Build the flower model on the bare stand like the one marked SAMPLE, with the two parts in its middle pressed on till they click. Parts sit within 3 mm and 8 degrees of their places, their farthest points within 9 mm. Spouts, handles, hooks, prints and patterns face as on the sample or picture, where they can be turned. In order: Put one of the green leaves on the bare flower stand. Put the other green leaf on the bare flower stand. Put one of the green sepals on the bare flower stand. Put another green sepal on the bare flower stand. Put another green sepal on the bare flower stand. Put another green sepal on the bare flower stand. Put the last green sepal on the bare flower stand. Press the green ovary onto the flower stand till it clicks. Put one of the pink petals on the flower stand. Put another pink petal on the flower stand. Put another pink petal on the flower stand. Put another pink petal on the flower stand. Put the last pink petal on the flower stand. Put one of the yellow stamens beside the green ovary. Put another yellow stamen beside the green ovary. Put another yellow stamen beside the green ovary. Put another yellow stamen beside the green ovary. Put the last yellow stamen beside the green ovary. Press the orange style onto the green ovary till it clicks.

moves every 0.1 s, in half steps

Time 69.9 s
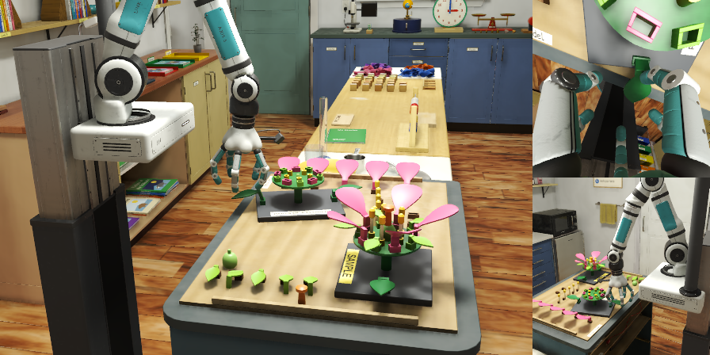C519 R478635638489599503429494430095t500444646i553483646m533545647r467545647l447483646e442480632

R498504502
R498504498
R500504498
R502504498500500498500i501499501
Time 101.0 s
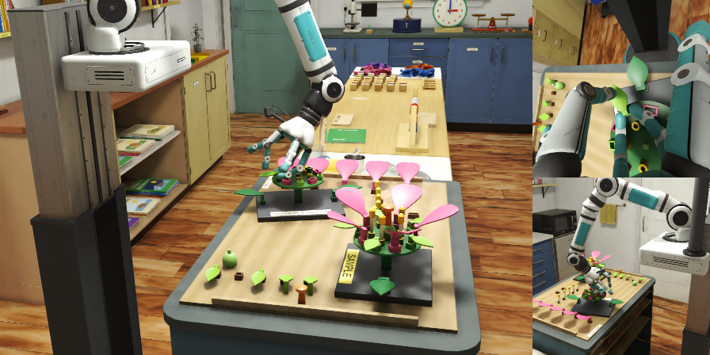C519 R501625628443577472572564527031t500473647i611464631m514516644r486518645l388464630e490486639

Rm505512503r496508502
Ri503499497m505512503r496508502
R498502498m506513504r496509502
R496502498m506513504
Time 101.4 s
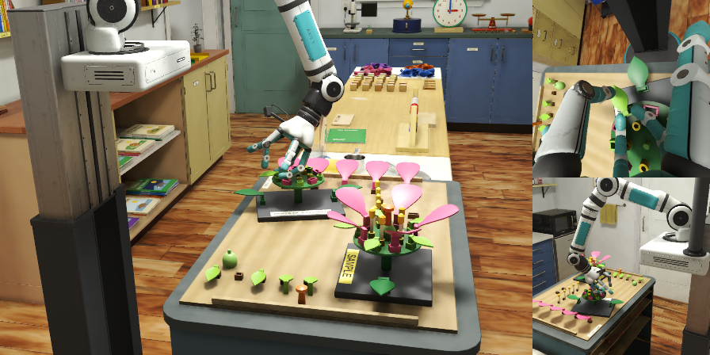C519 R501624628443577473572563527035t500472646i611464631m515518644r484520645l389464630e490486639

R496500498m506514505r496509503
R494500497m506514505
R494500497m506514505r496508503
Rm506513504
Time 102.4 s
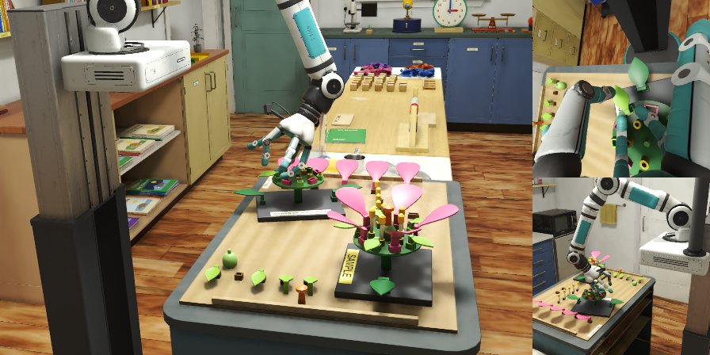C519 R502622628443577473573563527046t500472646i612464630m519527648r482527648l389464631e490484639

R507458487500498498500r498501500
R496442460502492496500m501503501r501497499
R489444421505478491500m496493498r503495498
R490456388507466489500m495490497
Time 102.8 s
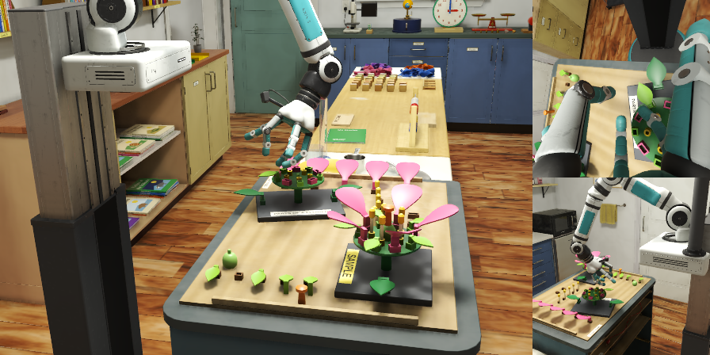C519 R502612616450581469572559537047t500472646i612464630m520530649r482524647l389464631e485474635

R492466372511458487500
R494472370512456485500
R494474370513456487500m499498499
R492474370513454487500
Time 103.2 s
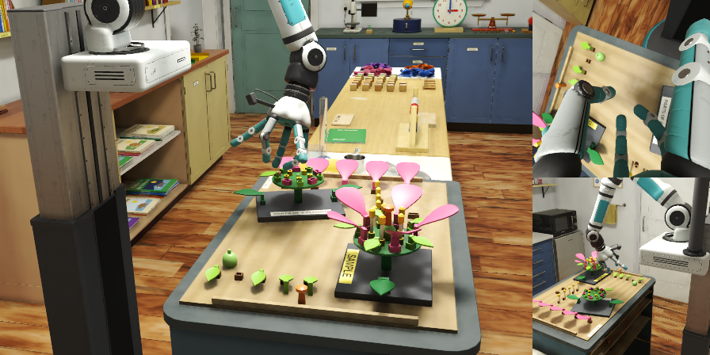C519 R502606589469588464561547564041t500472646i612464630m517523647r483523647l389464631e475462620

R494474368515454488500
R494474368515454490500
R494476372515456492500
R493476378515458492500
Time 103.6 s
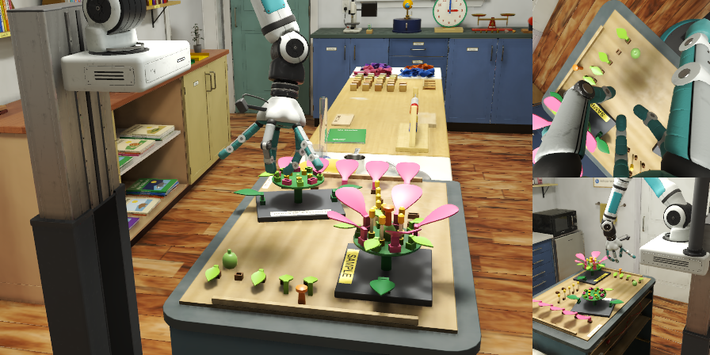C519 R502601561487594469539534586040t500472646i612464630m517523647r483523647l389464631e464455605

R494478388513462495500
R495478398514466497500
R496480404514468497500
R496480404512468497500
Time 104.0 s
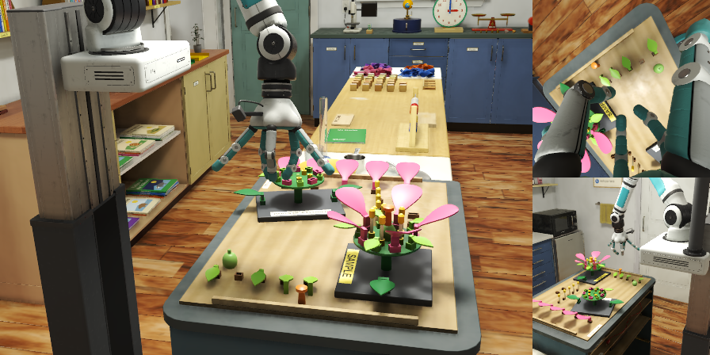C519 R501597539497597477517523596040t500472646i612464630m517523647r483523647l389464631e456454593

R496480404512468499500
R497484420510474501500
R498488442506482501500
R499492468502490500500
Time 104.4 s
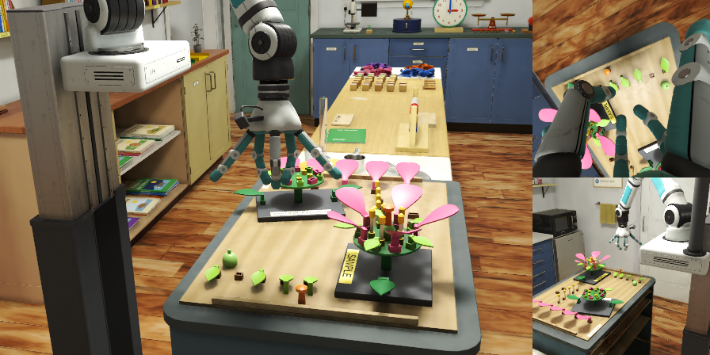C519 R501594524500599483500517599040t500472646i612464630m517523647r483523647l389464631e453458584

hold
R498496502
R498496504500500500500
R498498502
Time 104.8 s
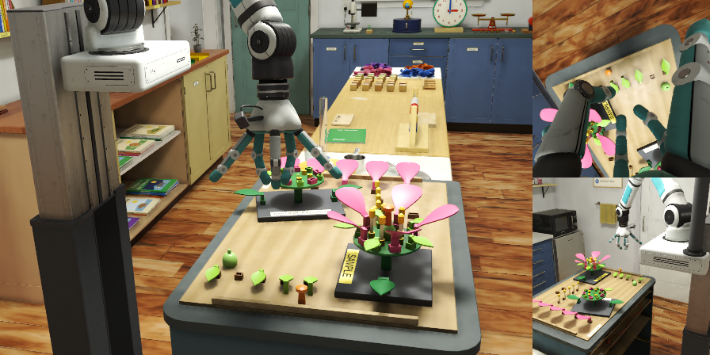C519 R501594523500599484500516599040t500472646i612464630m517523647r483523647l389464631e453458584

hold
R498502500
R498512502e500514500
R498524502e500528500
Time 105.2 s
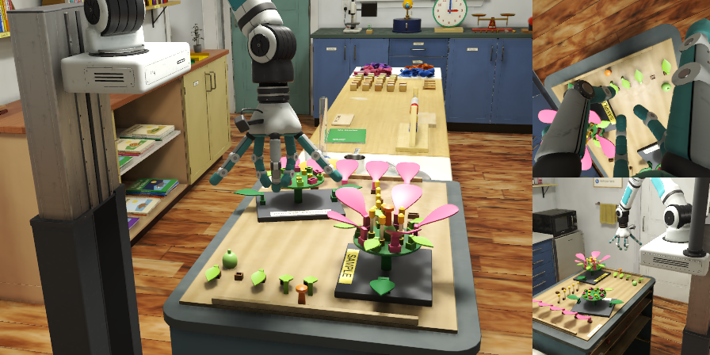C519 R501596523500599484500516599040t500472646i612464630m517523647r483523647l389464631e453459584

R498536502e500538500
R498544500e502544498
R498550500e504548496
R498544500e502544498
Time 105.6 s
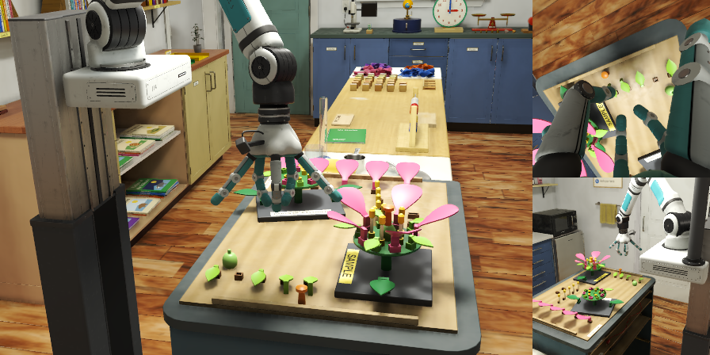C519 R501607523500599484500516599040t500472646i612464630m517523647r483523647l389464631e453468583

R498540502e500542500
R498542502e500544500
R498542502e500544500
R498540502e500542500
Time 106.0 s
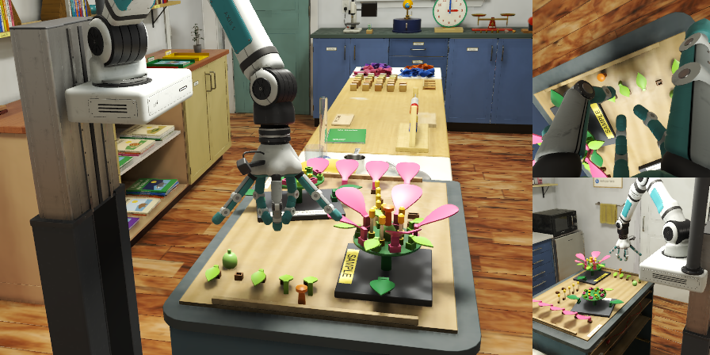C519 R501616523500599484500516599040t500472646i612464630m517523647r483523647l389464631e453478583

R498540502e500542500
R498540500e500542500
R498538500e500542500
R498538500e500542500
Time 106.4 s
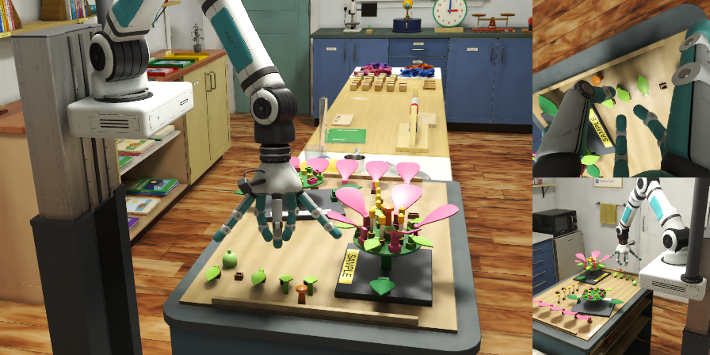C519 R501625523500599484500516599040t500472646i612464630m517523647r483523647l389464631e453487583

R498540502e500542500
R498540502e500542500
R498540502e500542500
R498534500e498540502
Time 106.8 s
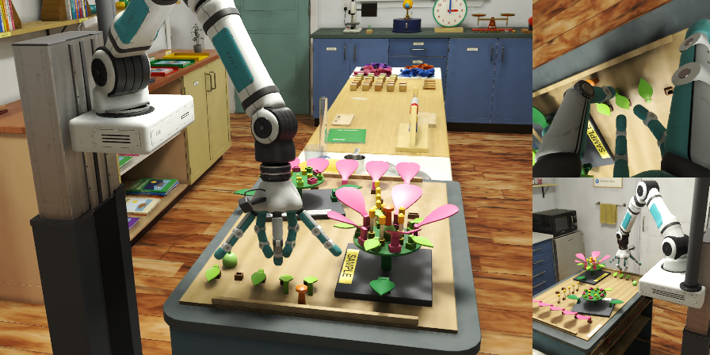C519 R501634523500599484500516599040t500472646i612464630m517523647r483523647l389464631e453496583

R498524500e496534504
R498512500e496520504
R498502502
hold
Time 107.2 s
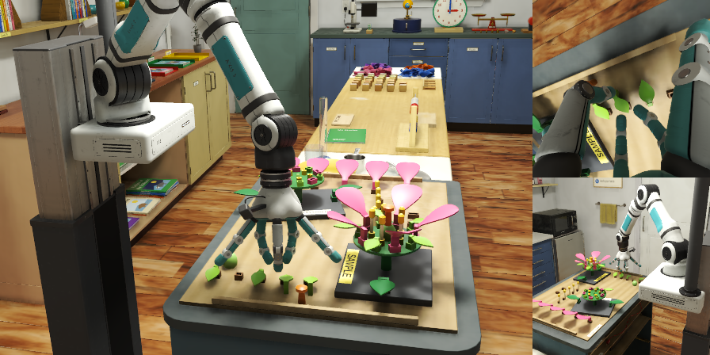C519 R501636523500599484500516599040t500472646i612464630m517523647r483523647l389464631e453501584

hold
hold
hold
R509506509504498500500t500496500m502503500r498503500
R520516516508498501500t500495500
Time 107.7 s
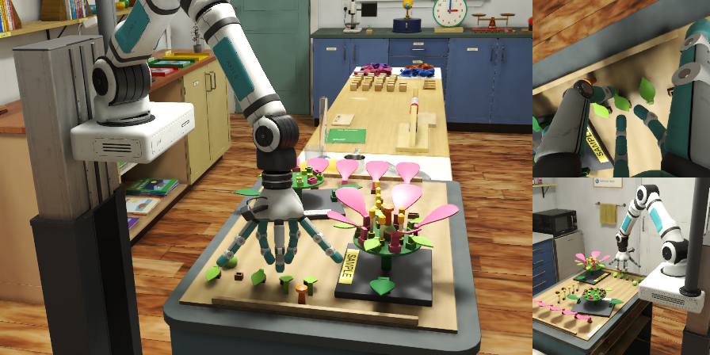C519 R503638524500599486499514599043t500470646i612464630m517524647r483524647l389464631e453501584

R517530512506498501500m502503500r498503500
R509540505504500500500
R500538500
R498528498
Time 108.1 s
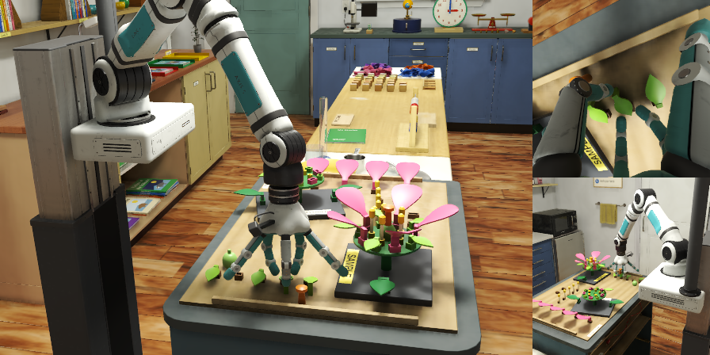C519 R505646525500599488499512599049t500467646i612464630m519526647r481526647l389464631e457506581

R498514500
R498504500
hold
hold
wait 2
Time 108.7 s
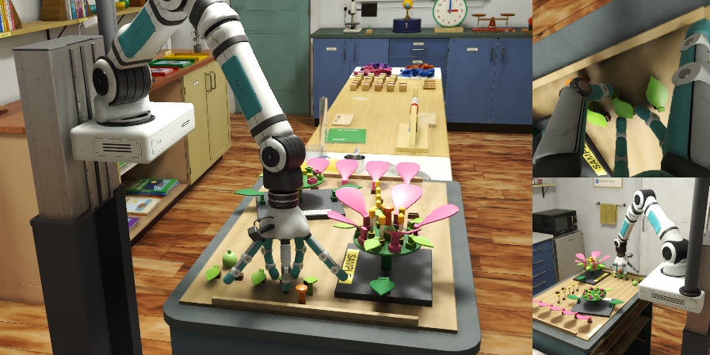C519 R505647525500599488499512599049t500467646i612464630m519526647r481526647l389464631e458508580

R500498504
hold
hold
hold
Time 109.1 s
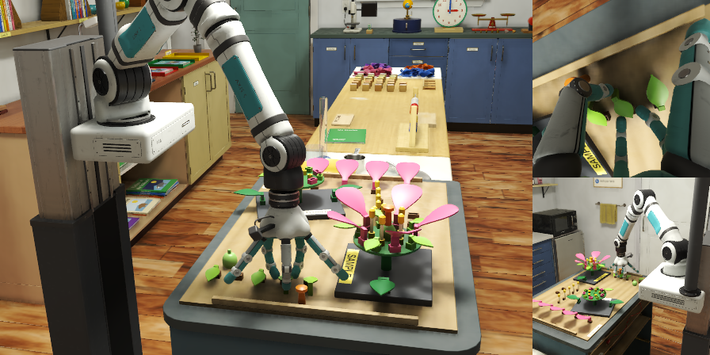C519 R505647525500599488499512599049t500467646i612464630m519526647r481526647l389464631e458508580

R496498500500496500500t500503500i501500499m498497500r502497500
R496500500t500506500m496494500r504494500
R496500500498498500500t500509500m494492500r504494500
Rt500504500m497496500
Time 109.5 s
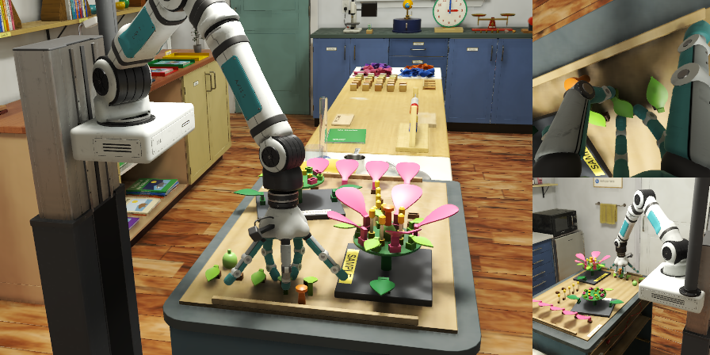C519 R505647525500599488497512599039t500472647i611464631m516522648r483522647l389464631e458508580

Rt500501499m499499499r502498499
Rt500504497i500499500m497497497r504496497l501500500
Rt500505497i497501503m497496497l504501504
Rt500506498i495502505m496495498r504496498l506502505
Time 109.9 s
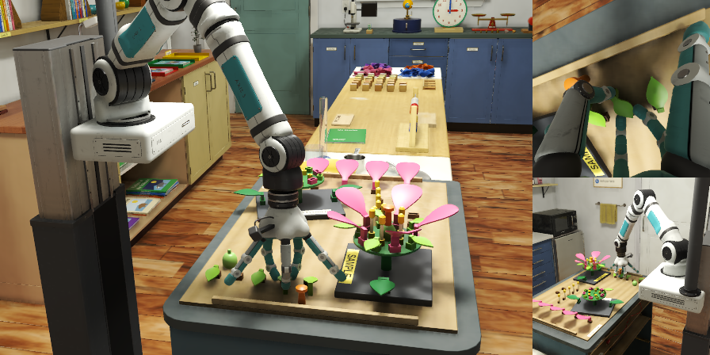C519 R505647525500599488497512599038t500472646i609464632m516521647r484521647l392465634e458508580

R498494500i494502505m496496498l505502504
R498490502i494502504l504502503
R498486502l505502504
R498482504i499500501l505502504
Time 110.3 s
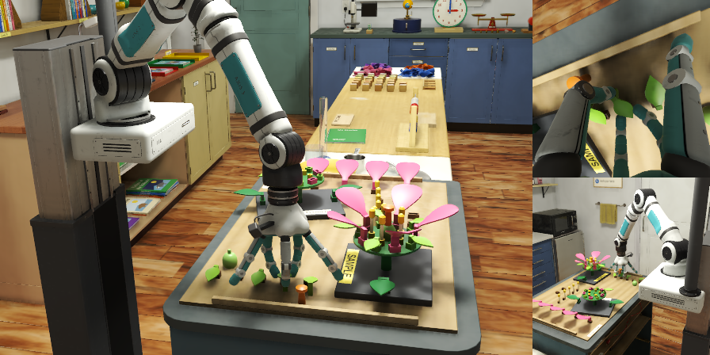C519 R505645525500599487497513599038t500473646i600468640m516521647r484522647l397467638e457507581

R498476504
R498472502l501500501
R496484498
R494500497r505496498l498499498
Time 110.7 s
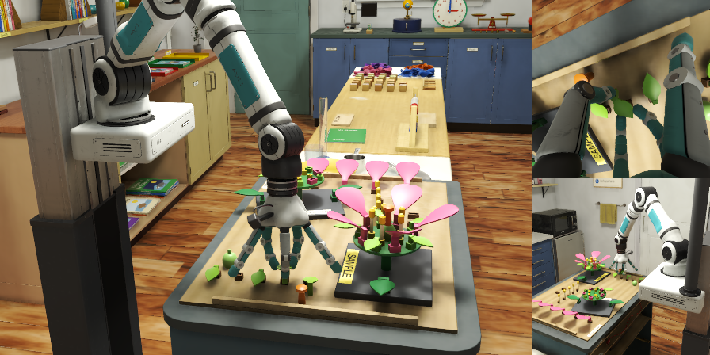C519 R504641526500599487497513599038t500473646i601467639m516521647r484522647l399467639e456504582

R494506499
hold
hold
hold
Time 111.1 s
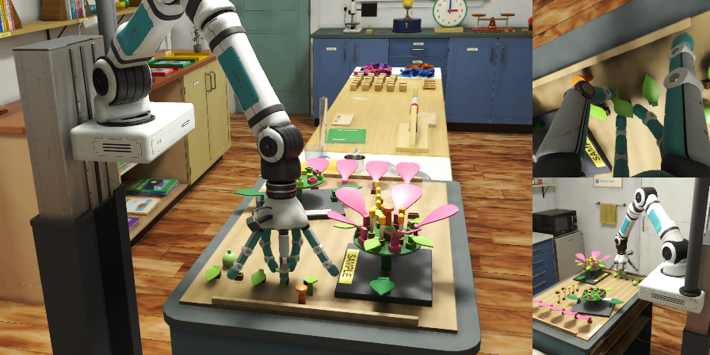C519 R504642525500599487497513599038t500473646i601467639m516521647r484522647l402468642e456504582

R496492517502502500500
R492484535502504500500
R485472564502508500500
R481464588502512500500
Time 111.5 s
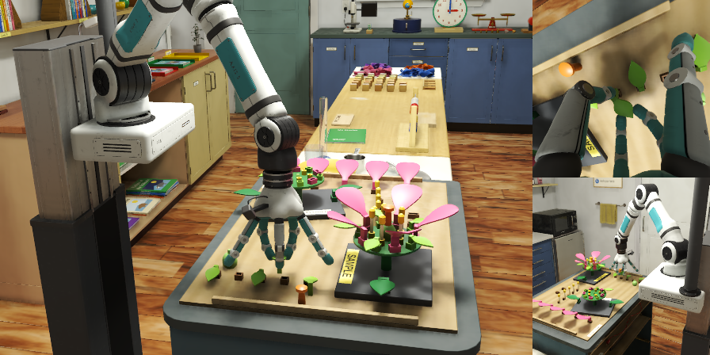C519 R502638535499599489501511599038t500473646i601467639m516521647r484522647l403468642e454500586

R481460607502514500500
R486460614504516500500
R501464619504516500500
R515468619506516499500
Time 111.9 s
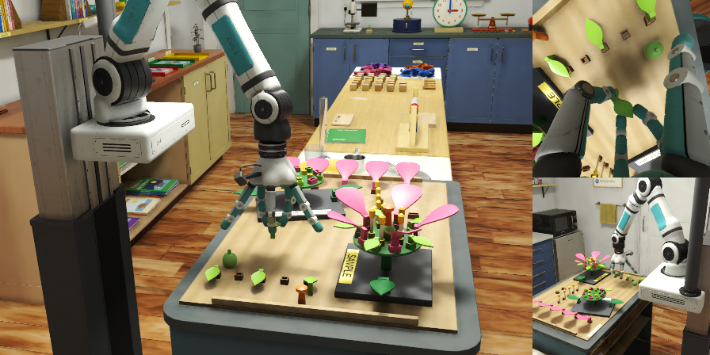C519 R500630560499600490513510599038t500473646i601467639m516521647r484522647l403468642e449489600

R525474620506516499500
R531476619504518500500
R533478619504516500500
R533478619506516497500
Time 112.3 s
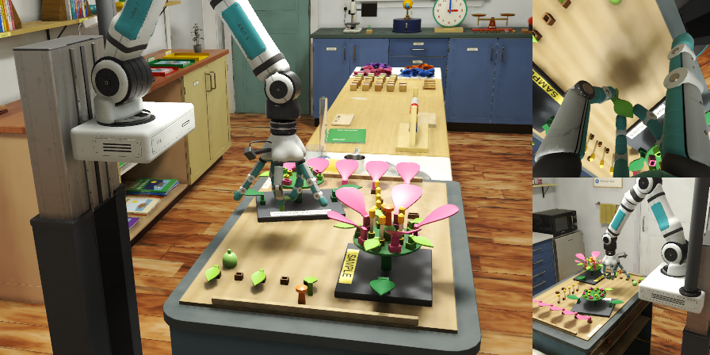C519 R507626586498600493525507597038t500473646i601467639m516521647r484522647l403468642e448485613

R535478619506516497500
R535476619506516497500m495497498
R535478619506516497500
R535478619506516497500
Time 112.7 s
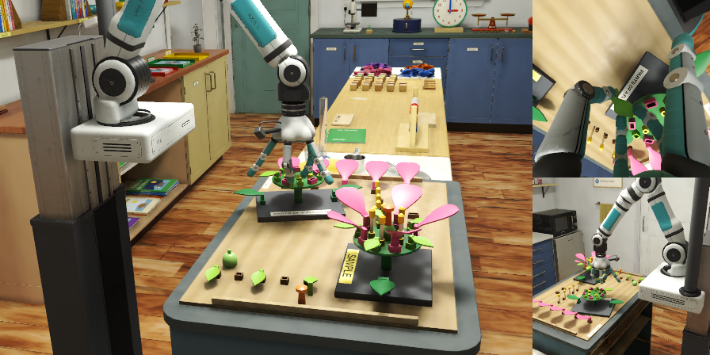C519 R514621612499600496537504593038t500473646i601467639m516522647r484522647l403468642e447483623

R535478617506516499500
R535476617506516497500
R535478619504516498500
R534482615504516498500
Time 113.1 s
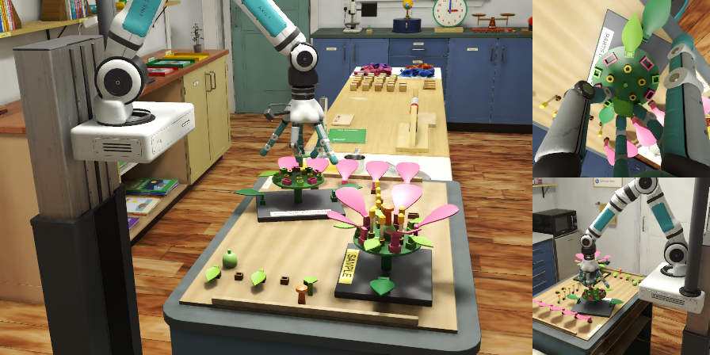C519 R522617637500600498548502588038t500473646i601467639m516522647r484522647l403468642e448483632

R532498595506514497500
R528514569506512497500
R518524536504508500500
R507526511502504500500
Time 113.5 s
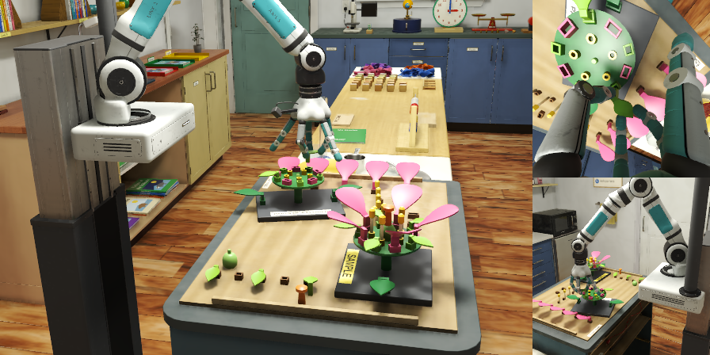C519 R527620650501600500554500584038t500473646i601467639m516522647r484522647l403468642e453486637

R500516500
hold
hold
hold
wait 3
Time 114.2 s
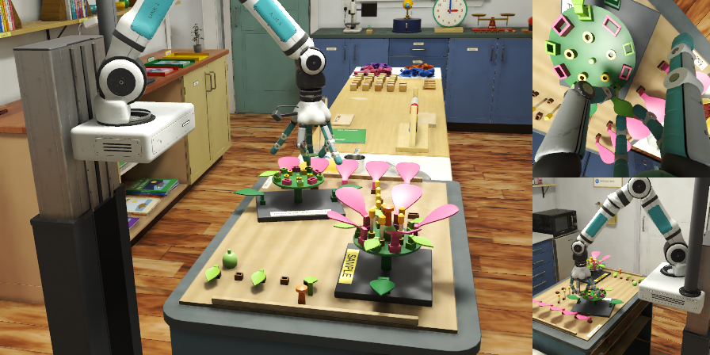C519 R527622650501600500554499584038t500473646i601467639m516522647r484522647l403468642e455487637

R498498496
hold
hold
hold
R498500498500500498500
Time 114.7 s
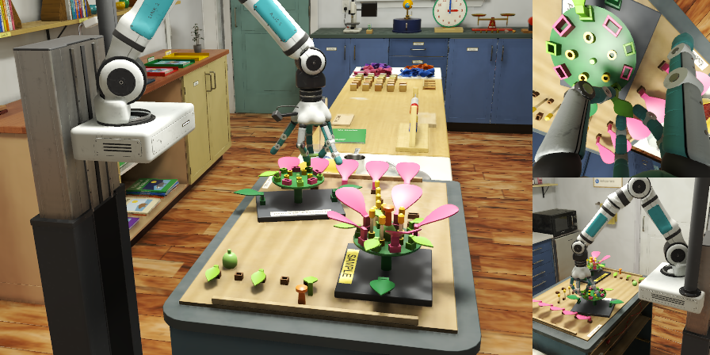C519 R527622650501600500554499584038t500473646i601467639m516522647r484522647l403468642e455487637

R498502498500498496500
R498506500
R498508500500500498500
R498506498
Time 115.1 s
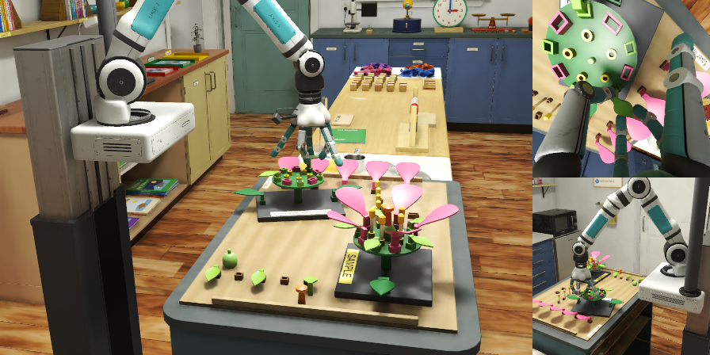C519 R527623650503600500554499584038t500473646i601467639m516522647r484522647l403468642e455488638

hold
hold
hold
R498506498t500508496m494494497r506493496
R496512496t500511495i500500499m493493496r508491495l496499497
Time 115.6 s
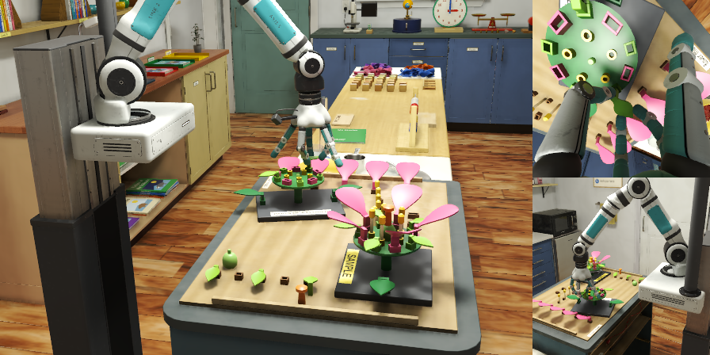C519 R527624650503600500554499584038t500473646i601467639m516522647r484522647l403468642e456488638

R498512496i499500500l497499498
R498510498m493492496
Ri501500499m492492496
hold
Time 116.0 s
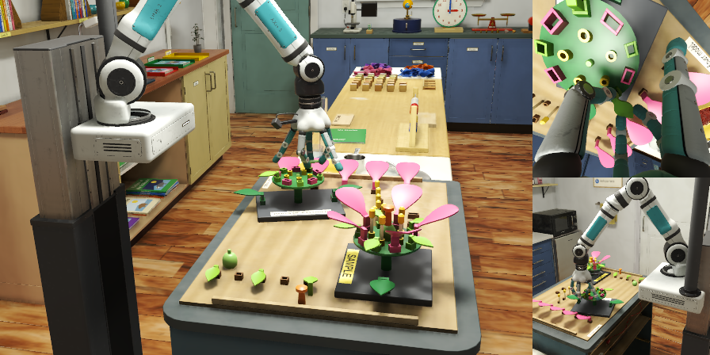C519 R527626650503600500554499584037t500474646i596469643m516522647r484522647l402468641e457489638

hold
R498500498t500505498i503499498m496496498r504496498l499500500
R498502498t500501500i501499499m500500499r501500500l501500500
Rt500499500m500501500r500501500l501500500
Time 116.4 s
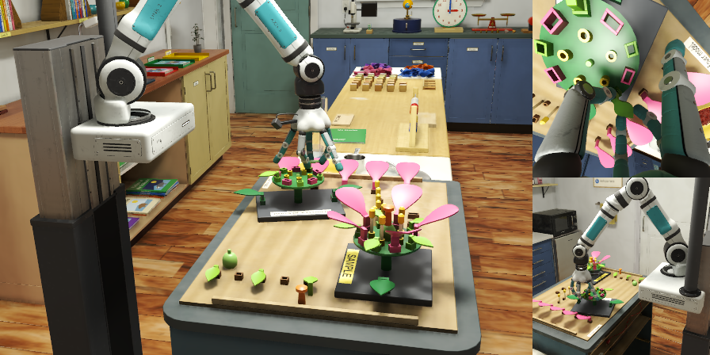C519 R527626650503600500554499584039t500474646i594469644m517523647r483523647l402468641e457489638

R496498498m500501500
R496486498t500499500m500501500r499500500l499500500
R495470494t500498500i505499497m501501500r499501500l498500499
R491458475500494500500t500498500i507498496m502502500r499502499l497499498
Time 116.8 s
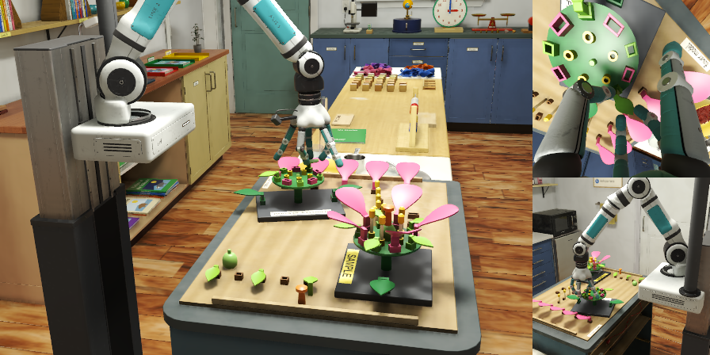C519 R527623649503600500554499584042t500472646i593470645m517524647r482524647l401468640e455487637

R486456447500488500500l495498496
R479460416500484500500i510497493m500501500l495498496
R472468390500480502500t500499501i512496490l489496491
R469474379500478502500i509497493l491497493
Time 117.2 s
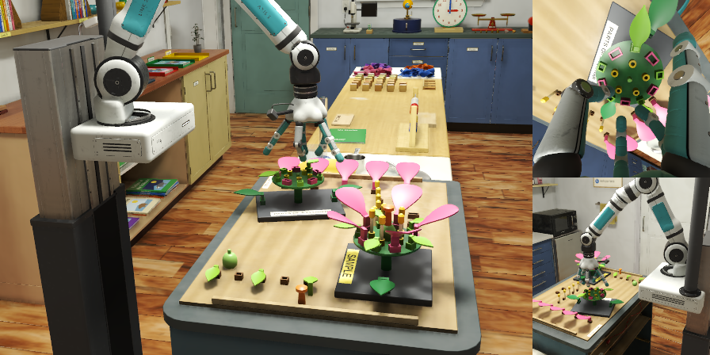C519 R522615630502600501542498591046t500470646i604466637m518525647r482525646l398467639e448483630

R469476377500478502500i509497493
R469476379498478502500i507498494
R467476377498478502500r500499500l496499496
R467478377498478502500l496499496
